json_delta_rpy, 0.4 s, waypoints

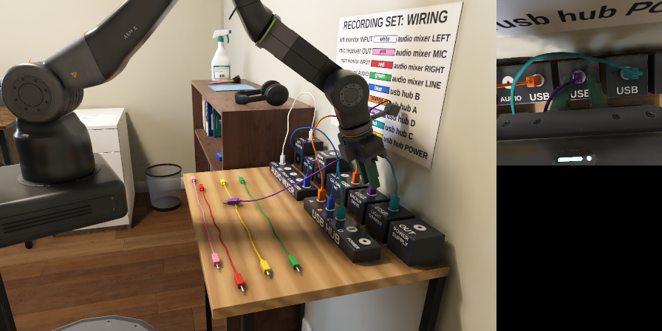R 657 -376 855, 36 -12 -92, -32 -95 0, 23. Base. Camera 20 -835 1153, 52 79 -34, 84 -55 0

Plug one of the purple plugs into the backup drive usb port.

{"arm": {"position": {"x": -48.7, "y": -8.9, "z": 88.6}, "rotation": {"roll": 2.8, "pitch": 3.3, "yaw": -1.8}}, "base": {"forward": -0.1, "left": -0.1, "turn_left": 0.0}}
